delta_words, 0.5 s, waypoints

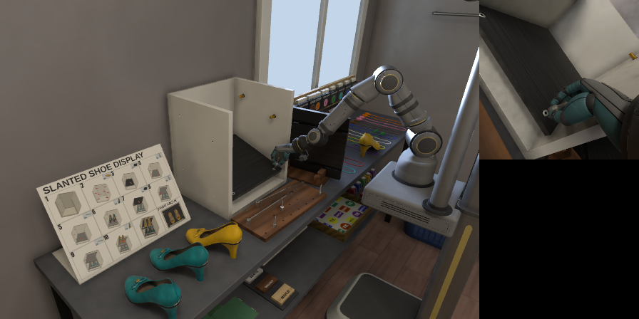R 169 658 1270, -22 96 19, -86 -28 42, 7, tips 13 30 104, 20 50 105, 6 48 105. Base. Camera 773, 1 45 89, 100 -2 0

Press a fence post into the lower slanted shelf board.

R left 1 down 8 away 2 tipaway 1 close 7t500506498i499497499m499497498 B500500500
